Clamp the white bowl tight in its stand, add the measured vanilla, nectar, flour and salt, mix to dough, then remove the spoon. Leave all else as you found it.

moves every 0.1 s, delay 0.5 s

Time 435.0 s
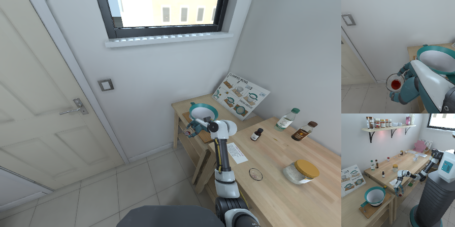C542 R525636362435576494491500600034t515514624i515580626m507545562r490542556l478541551e552632266 E500541

hold
hold
hold
hold
hold
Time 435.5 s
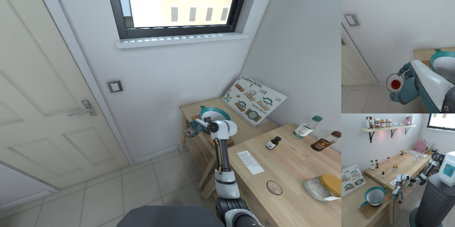C542 R525636361435576494491500600034t515514624i515580626m507545562r490542556l478541551e552632266 E500541

Rt502512499r500501499
hold
hold
hold
R505492504500502500500
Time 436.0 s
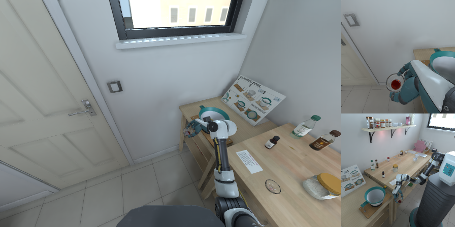C542 R524636363435575494491500600034t515514624i515580626m507545562r490542556l478541551e550632268 E500541

R513485509500504500500
R524478516500508500500
R534477522500511500500
R541480528501513500500
R544486530501514500500
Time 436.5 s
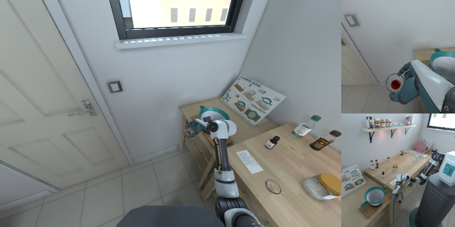C542 R524636363435575494491500600034t516513624i515580626m507545562r490543556l478541551e550632268 E500541

R545491531500515500500
R546494531500515500500
R546495531500515499500t500513499
R545496531500515499500
R544499530501515500500
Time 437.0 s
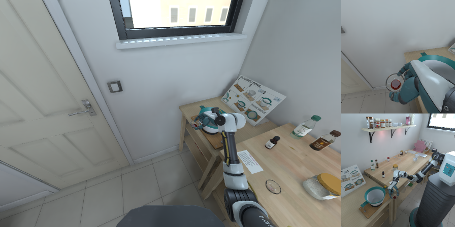C542 R538627372434575504506500600034t516513624i515580626m507545562r490543556l478541551e560627274 E500541

R544504529501515499500
R540513527499512496500
R534520524497509493500
R521515515494502487500
R509506507491495480500
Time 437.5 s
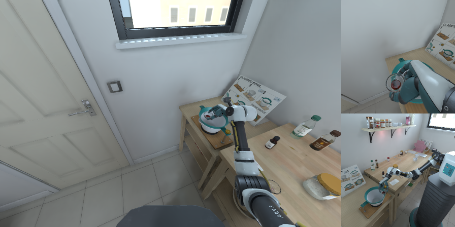C542 R561625390437575520531501595034t515513624i515580626m507545562r490543556l478541551e569618282 E500541

R501499503490491476500
R498498501490490476500
R498497501490491476500
R498498502491491476500
R497499502492490475500
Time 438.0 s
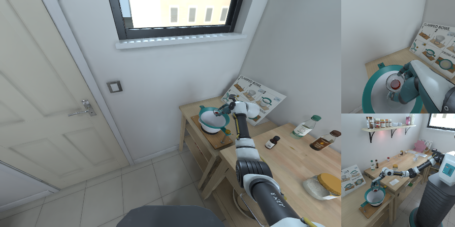C542 R581632403448581527546500589034t515513624i515580626m507545562r490543556l478541551e569609292 E500541

R496500502493490475500
R495498502494490475500
R495497502495490475500
R494497501495490475500
R493497501496490474500
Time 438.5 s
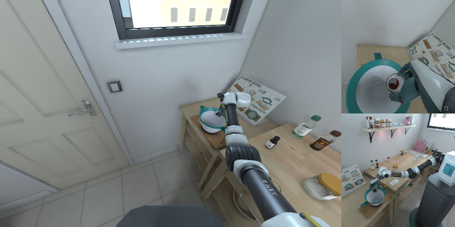C542 R583633404483598506531499595034t515513624i515580626m507545562r490543556l478541551e560600302 E500541

R492496501498490474500
R490497501499491475500
R490498500499491475500
R489498500500490474500
R490500498501490474500
